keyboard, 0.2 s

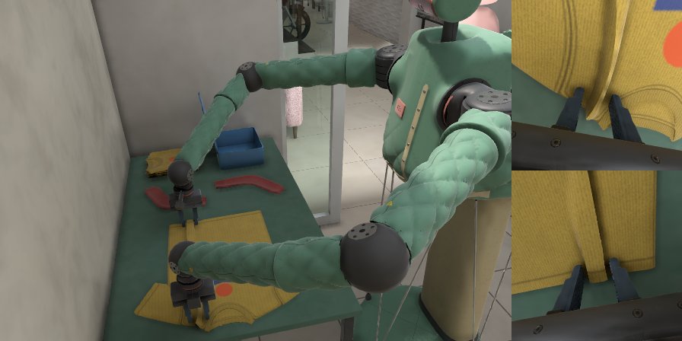R -301 909 1218, 0 100 0, -98 0 -20, 35. L -220 909 791, 0 100 0, 98 0 19, 35. Base. Camera 923, -3 50 86, 100 7 0

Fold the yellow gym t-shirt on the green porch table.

R> x5 L> x5
